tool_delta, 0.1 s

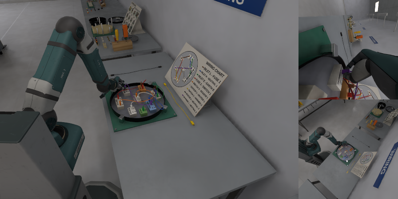R -162 703 958, 57 75 32, -21 -24 95, 0, tips 11 37 123, 16 58 125, 6 45 63. Base. Camera 766, 0 65 76, 100 0 0

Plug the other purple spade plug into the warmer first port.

R501501501501500500501t500498500i500502500m500500500 B500500500
